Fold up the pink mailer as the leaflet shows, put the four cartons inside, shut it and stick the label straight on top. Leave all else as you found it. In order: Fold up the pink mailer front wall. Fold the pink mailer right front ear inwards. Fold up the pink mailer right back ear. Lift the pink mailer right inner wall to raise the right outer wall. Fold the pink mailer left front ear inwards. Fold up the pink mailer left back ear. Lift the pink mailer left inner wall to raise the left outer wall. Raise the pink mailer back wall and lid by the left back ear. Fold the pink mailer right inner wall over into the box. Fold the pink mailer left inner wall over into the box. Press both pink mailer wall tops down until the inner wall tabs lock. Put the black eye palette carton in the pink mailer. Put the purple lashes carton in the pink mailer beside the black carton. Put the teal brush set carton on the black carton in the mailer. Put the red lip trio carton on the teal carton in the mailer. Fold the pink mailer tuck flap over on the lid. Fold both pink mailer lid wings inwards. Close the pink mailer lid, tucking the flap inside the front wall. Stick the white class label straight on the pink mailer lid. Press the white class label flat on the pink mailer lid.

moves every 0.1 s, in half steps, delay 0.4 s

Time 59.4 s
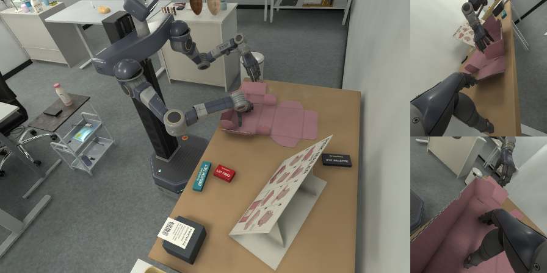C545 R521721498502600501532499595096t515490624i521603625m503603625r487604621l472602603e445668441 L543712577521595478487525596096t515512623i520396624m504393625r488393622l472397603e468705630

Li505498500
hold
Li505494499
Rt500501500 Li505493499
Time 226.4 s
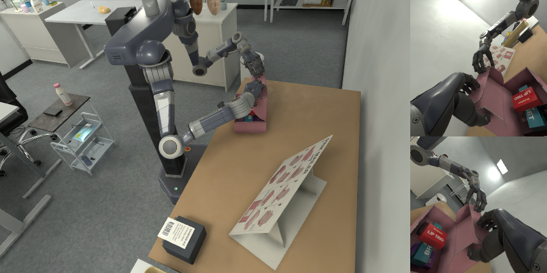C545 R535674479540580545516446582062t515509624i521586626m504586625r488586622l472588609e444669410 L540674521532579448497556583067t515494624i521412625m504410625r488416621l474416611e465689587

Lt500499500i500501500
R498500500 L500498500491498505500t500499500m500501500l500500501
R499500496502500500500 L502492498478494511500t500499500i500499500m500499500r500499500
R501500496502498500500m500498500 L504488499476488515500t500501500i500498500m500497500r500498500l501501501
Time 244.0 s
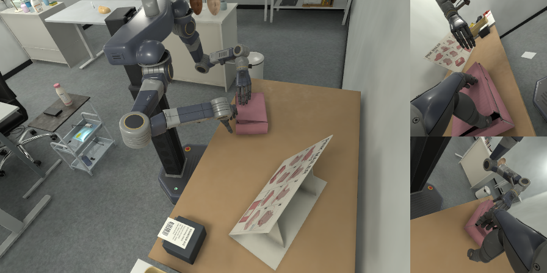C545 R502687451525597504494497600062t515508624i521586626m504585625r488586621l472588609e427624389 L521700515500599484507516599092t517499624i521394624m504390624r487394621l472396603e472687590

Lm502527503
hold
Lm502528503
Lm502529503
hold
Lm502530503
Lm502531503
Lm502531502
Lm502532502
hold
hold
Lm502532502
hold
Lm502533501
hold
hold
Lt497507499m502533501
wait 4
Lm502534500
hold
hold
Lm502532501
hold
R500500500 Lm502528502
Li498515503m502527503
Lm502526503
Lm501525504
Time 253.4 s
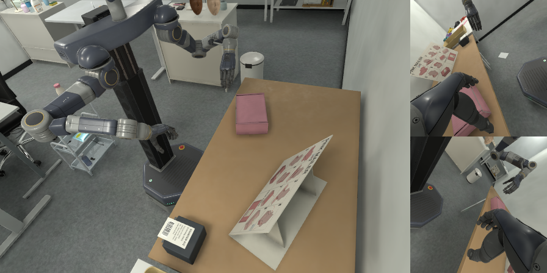C545 R428687430524597493539497592062t515508624i521586626m504585625r488586621l472588609e337624407 L502682532500600501529499596096t515512623i521395625m504394626r487393621l472396602e467669602

hold
hold
R495500498501502497500t500501500i500501499r500499500
R497506474506512492500t500510500i500492499m500491500r500491500l500492500
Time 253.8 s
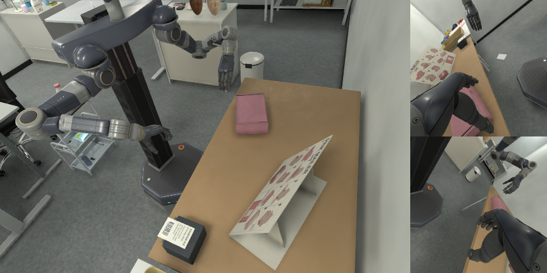C545 R425687430524597492542497591062t515508624i521586626m504585625r488586621l472588609e330624411 L501682530500600501531499595096t515512623i521395625m504394626r487393621l472396602e467669600

R499510449512524485500t500512500i500489500m500488500r500488500l500489500 L500500500
R497512439515528482500t500512500i500487500m500488500r500488500l500490499
R495514440515530482500t500510500i500488500m500490500r500490500l500491499e474544535
R495514440515530482500t500503500i500498500m500499500r500496500
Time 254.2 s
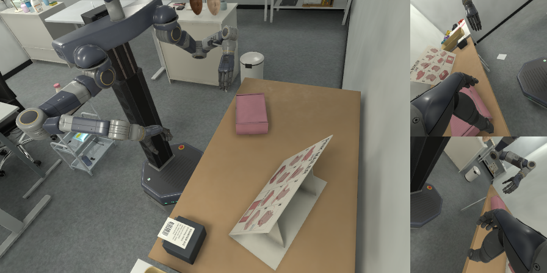C545 R425688429525597493543495590061t515509624i521586625m504585625r488585622l472588610e329625411 L501682530500600501531499595096t515512623i521395625m504394626r487393621l472396602e467669601

R497512439515530482500t501513497i500494499m500496499r500497500l500495500
R498512441513530483500t500501500i500499500m499500500
R498514441514528485500t501509498i500493499m500496500
R498514441515528484500t499497502i500499501m500498501e502540523
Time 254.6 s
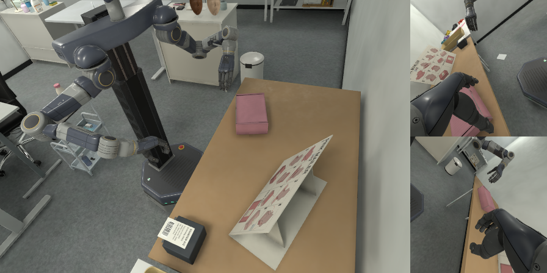C545 R425691416536593497560479577032t515523624i521570625m504570625r488570622l472573609e323634418 L501682530500600501531499595096t515512623i521395625m504394626r487393621l472396602e467669600

R496514442515530482500t500505499i500498500m500498500e504538522
R496514442513530483500t499496501i500502500
R498512441513530483500i500501500
R498512441513530483500m500501500
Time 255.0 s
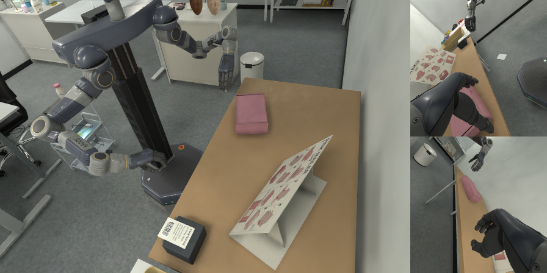C545 R425693402548588498571463559021t516530623i521566625m504568625r488568622l472570609e321645425 L501682530500600501531499595096t515512623i521395625m504394626r487393621l472396602e467669601

R496514442515530482500
R496514442515530482500e519534512
R499514443513528483500
R499514443513528483500e531544516
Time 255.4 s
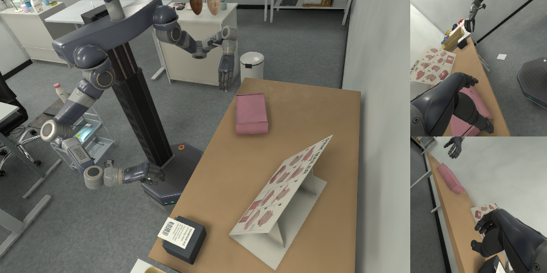C545 R425696388559581495576447537024t515528624i521567625m504567625r488568622l472570609e322655430 L501682530500600501531499595096t515512623i521395625m504394626r487393621l472396602e467669600

R499512443513530483500e542556523
R499512443513530483500e544552522
R499514443513530483500e546544515
R499514443510530481500e552542515
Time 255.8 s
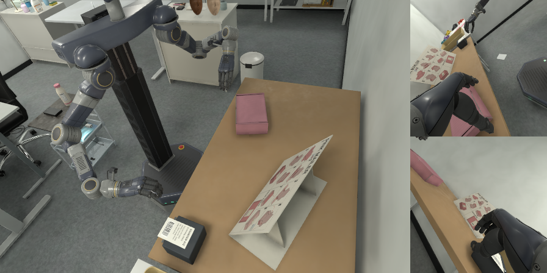C545 R425699375567573490574434513026t515527624i521567625m504568625r488568622l472570609e327663433 L501682530500600501531499595096t515512623i521395625m504394626r487393621l472396602e467669600

R499514443505530479500e557540516
R499514443499530479500e555532510
R498514448495528480500e551524505
R499508468498518488500
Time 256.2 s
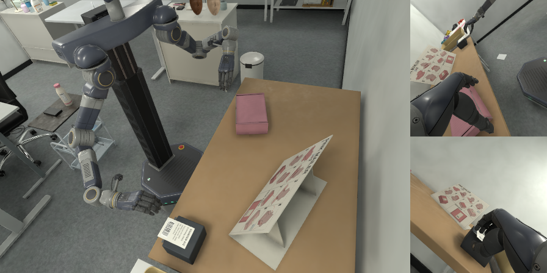C545 R425702361574565481564424490026t515527624i521567625m504568625r488568622l472570609e336674438 L501682530500600501531499595096t515512623i521395625m504394626r487393621l472396602e467669600

hold
R498498501
hold
hold
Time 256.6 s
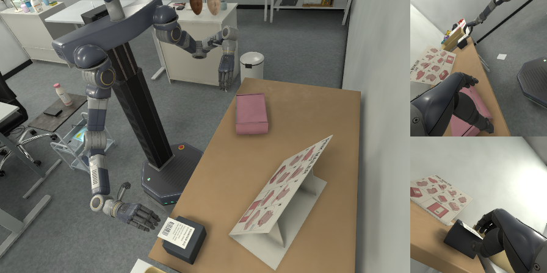C545 R425705349577554465549416478026t515527624i521567625m504568625r488568622l472570609e348681439 L501682530500600501531499595096t515512623i521395625m504394626r487393621l472396602e467669600

hold
hold
R499496503
hold
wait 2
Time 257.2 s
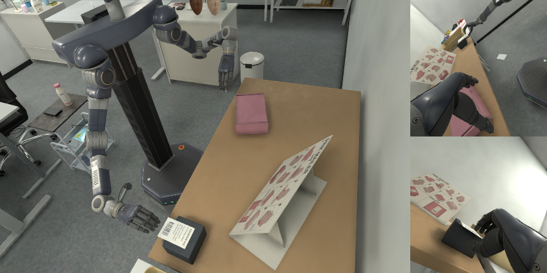C545 R425705348577553464548415477026t515527624i521567625m504568625r488568622l472570609e349681439 L501682530500600501531499595096t515512623i521395625m504394626r487393621l472396602e467669600

R511498496
R522500490
R528500488e527502486
R528500488
R526502491
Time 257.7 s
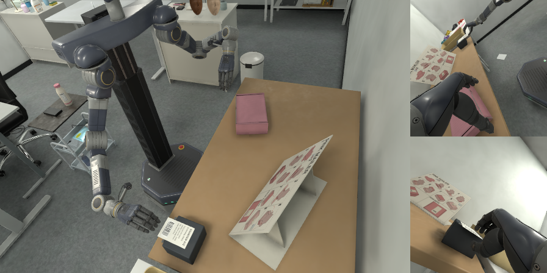C545 R425705349577553464548415477026t515527624i521567625m504568625r488568622l472570609e349681440 L501682530500600501531499595096t515512623i521395625m504394626r487393621l472396602e467669600

R522498490
R513498493
hold
hold
